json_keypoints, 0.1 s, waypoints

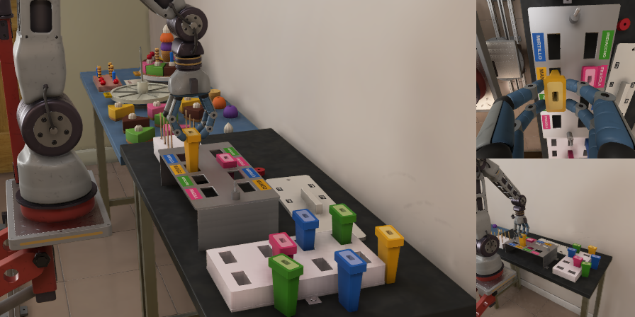R 593 17 184, 0 0 -100, 100 -1 0, 28, tips 18 -23 146, 18 22 146, -18 22 146, -18 -22 146. Camera 222 -1509 698, 28 89 -35, 95 -31 -1
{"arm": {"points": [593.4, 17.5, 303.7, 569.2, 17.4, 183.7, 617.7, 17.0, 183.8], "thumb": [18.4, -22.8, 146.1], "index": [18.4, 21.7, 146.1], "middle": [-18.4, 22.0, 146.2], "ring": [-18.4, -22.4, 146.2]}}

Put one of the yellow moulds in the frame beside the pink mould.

{"arm": {"points": [592.7, 18.4, 247.8, 576.0, 17.5, 127.8, 609.6, 17.2, 127.8], "thumb": [18.4, -10.9, 142.4], "index": [18.4, 4.0, 139.6], "middle": [-18.4, 3.3, 139.7], "ring": [-18.4, -3.3, 139.7]}}
